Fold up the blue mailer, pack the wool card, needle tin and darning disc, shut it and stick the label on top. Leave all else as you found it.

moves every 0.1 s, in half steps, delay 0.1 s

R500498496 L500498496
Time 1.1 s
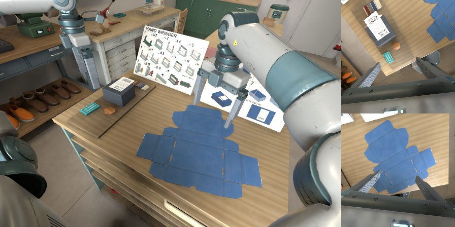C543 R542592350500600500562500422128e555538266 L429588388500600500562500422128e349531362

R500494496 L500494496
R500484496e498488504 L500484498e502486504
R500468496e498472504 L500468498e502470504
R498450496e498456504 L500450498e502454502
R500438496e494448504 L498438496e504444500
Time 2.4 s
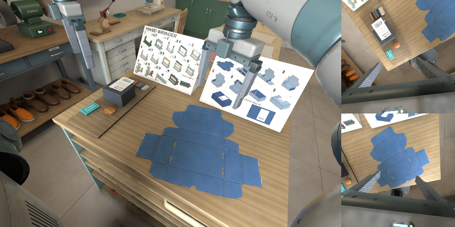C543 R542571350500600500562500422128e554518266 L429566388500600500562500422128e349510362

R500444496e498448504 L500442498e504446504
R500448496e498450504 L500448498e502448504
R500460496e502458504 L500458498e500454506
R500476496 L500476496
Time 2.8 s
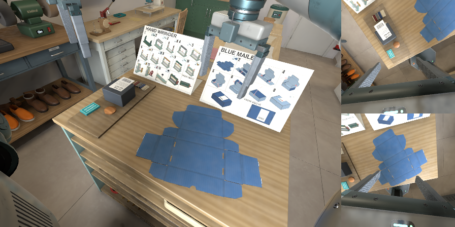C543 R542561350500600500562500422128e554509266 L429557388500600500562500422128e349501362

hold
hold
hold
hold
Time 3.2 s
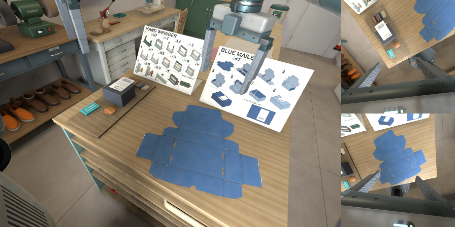C543 R542559350500600500562500422128e555505266 L429555388500600500562500422128e349498362

R498496496
hold
B500498502
B500493510
B501484523
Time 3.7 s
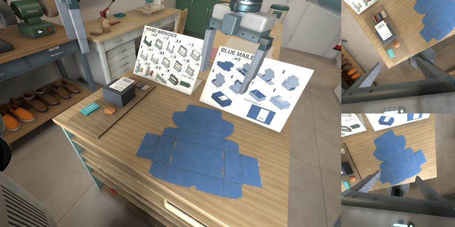C543 R542559350500600500563500422128e555505266 L429555387500600500563499422128e349498362

B501474536
B502466548
B503459557
B504453565
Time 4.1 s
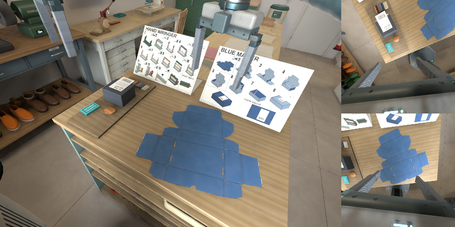C543 R536559353500600500572500430128e559505270 L419554377500600500572499430128e343497345

B504449571
B505447575
B505446577
B505447576
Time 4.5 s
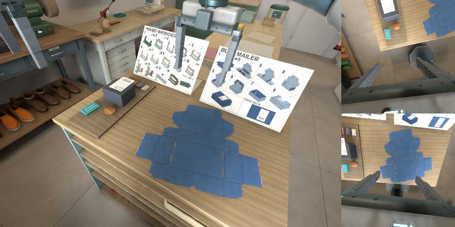C543 R525559357500600500585500447128e564505281 L406554355500600500585499447128e338498309

B504449573
B504452567
B503457560
B503464551
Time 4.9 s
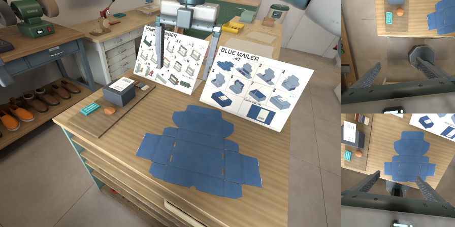C543 R513559358500600500594500466128e567505293 L397554331501600500594499466128e341498271

B502472540
B501481528
B500490515
hold
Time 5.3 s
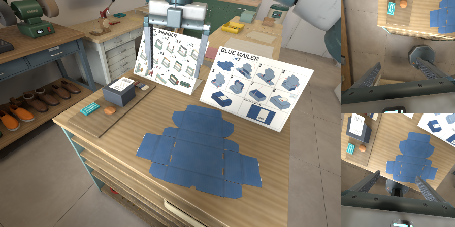C543 R507559358500600500597500477128e568505300 L395554319500600500597500477128e346498250

hold
hold
hold
hold
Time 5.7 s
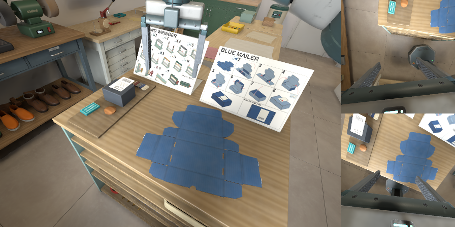C543 R506559358500600500597500477128e568505300 L394555319501600500597499477128e346498249

hold
hold
hold
hold
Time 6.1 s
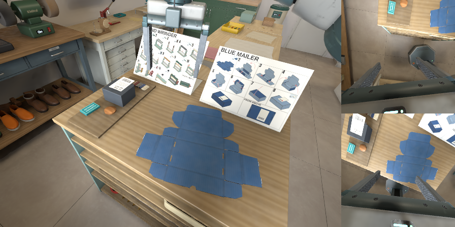C543 R507559358500600500597500477128e568505300 L394554319500600500597500477128e346498249

R506508494500500502460 L487504537516506499460
R509518489502500506460 L474508582534514497460
R513528487503500508460 L456514636556522498460
R513536485503500510460 L443512669570528499460
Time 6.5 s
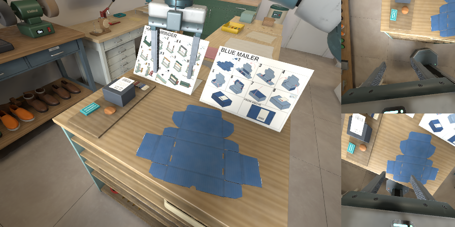C543 R507560357499600501597502477080e570506300 L392555327502599511596501473080e345501249

R515542483503500512460 L435504692581534504460
R517544483503500512460 L433490698585538511460
R517542483503500512460 L439474693588540521460e465650537
R519542483501500512500 L448462685589542531500e478620530
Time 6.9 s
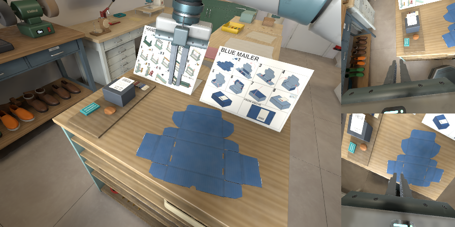C543 R509568355492600502597508477000e579509300 L380556358506586551589519458000e336522253

R517540481503500512500 L462448679594544543500e487584517
R517542481503500512500 L477434674599548557500
R517544481503502512500 L506424658602552568500
R517546483503502514500 L537418636602552576500
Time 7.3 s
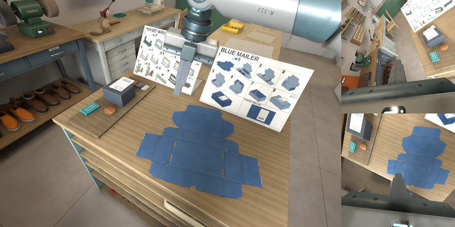C543 R512575353486599504596515477000e589514299 L374548388508550586568561458000e333539257

R519546483503500514500 L574420607599552583500
R519546483503500512500 L606426580597550587500
R519544481503500512500e547534488 L636436552593548589500
R515542481503500512500e541532489 L658450526591546587500
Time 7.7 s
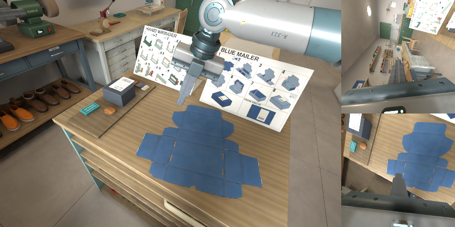C543 R515583350479598506595522477000e598520297 L385536407523505597520597490000e334551265

R517540483503500512500e541534489 L673462505589544583500
R517540483501500512500e539538489 L685476486586542580500
R517542483501500512500 L692492469582542578500
R517544483503500512500 L699510453582542576500
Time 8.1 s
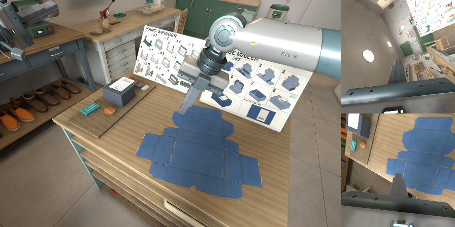C543 R517590348472596507593529477000e606526295 L413531409551477583476589539000e339565278

R517544481503500512500 L700526438580542576500
R517542481503500512500 L697546427580544574500
R517544481503500514500 L688560419580546572500e554510578
R517544483503500514500 L680578414578548570500e556506576
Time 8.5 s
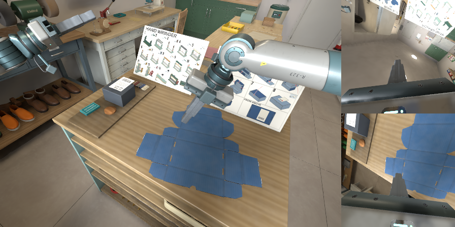C543 R520598345466594509591535478000e613532292 L446535400579473555460546580000e346569290

R517546483503502512500 L669594409577548568500e560498578
R517544483503502512500 L659608403577550568500
R517544481503500512500 L645622403580554570500
R519544481503500514500 L629640404582558572500
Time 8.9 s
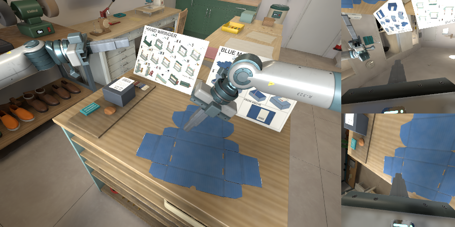C543 R522606343459591510588542478000e620539289 L474551385597492521478491597000e355570302

R519544481503500514500 L607656409584564574500
R519546483503500512500 L584666417584568576500e584476578
R515544483505500512500 L557668431582572578500e590464577
R511544485503500512500 L534664449578572578500e594454575
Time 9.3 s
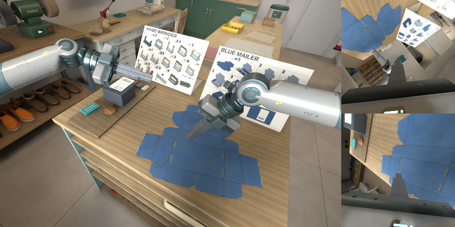C543 R525614340453587512585549478000e626547284 L492577370595531490526446580000e367568315

R509546485503500512500e523540480 L518654469574574580500
R505548490 L509640489569574585500
R501548492 L505624508565576591500
R498548496 L504616522564576595500
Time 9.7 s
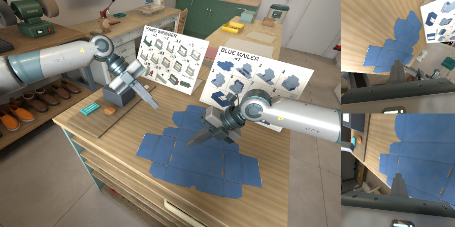C543 R526622338448584513582554479000e630554280 L496603366562576479577446533000e383560327

R494548498 L502608528561572590500
R492546499 L504608528552560576500
R490540499 L504608520539544557500
R490534499 L505606510523526534500
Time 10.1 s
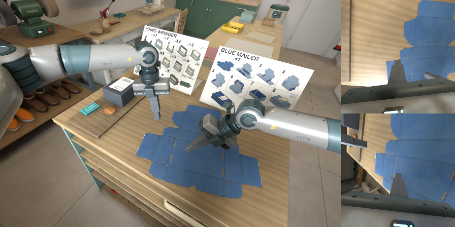C543 R526630338447584513581554479000e630559281 L497623370511599493598488485000e409551337

R490524501 L504592502
L502560498
R496504498
hold
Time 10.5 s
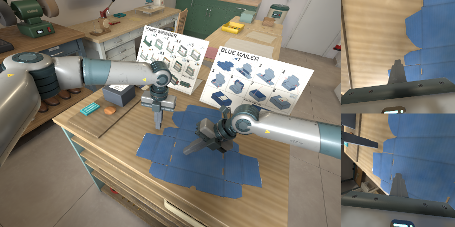C543 R524634339447584513581554479000e628562282 L497637371500600499597500477000e419557339

hold
hold
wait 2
R498498498
R498496496 L500496496
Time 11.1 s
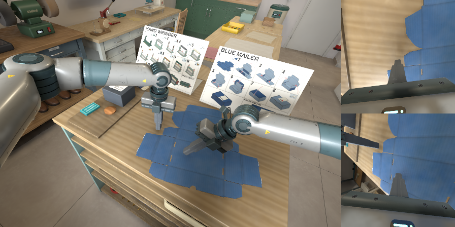C543 R524634339447584513581554479000e629562282 L497637371500600499597500477000e419557339

hold
hold
hold
R500516498 L502506498502502500500
R500534498 L504514498
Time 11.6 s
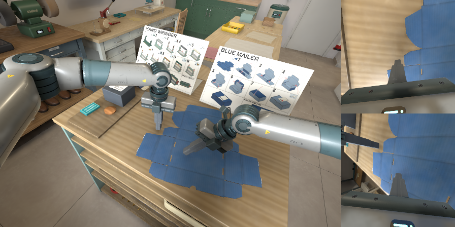C543 R524634338447584513581554479000e629562282 L497637371500600499597500477000e419557339

R498548498502502502500 L506520498
R498548498 L506520498502502500500
R500534498
L502506498500502500500
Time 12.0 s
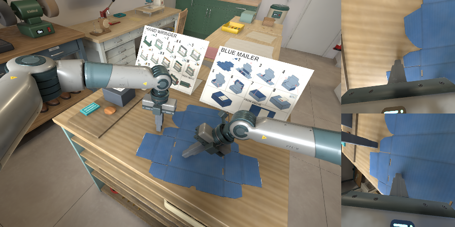C543 R524639339447583514581555479000e629566281 L498640371500600500597500476000e419558340

hold
hold
hold
R500526498498500496500 L512500499
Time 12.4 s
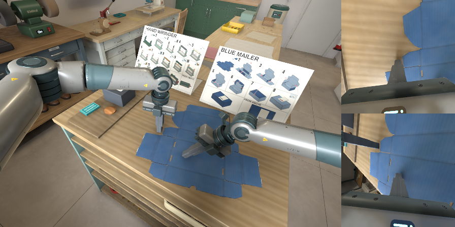C543 R524639339446583515580556480000e629567281 L498641370500600500597500475000e420559340

L522500496
L522500494
hold
L508496497
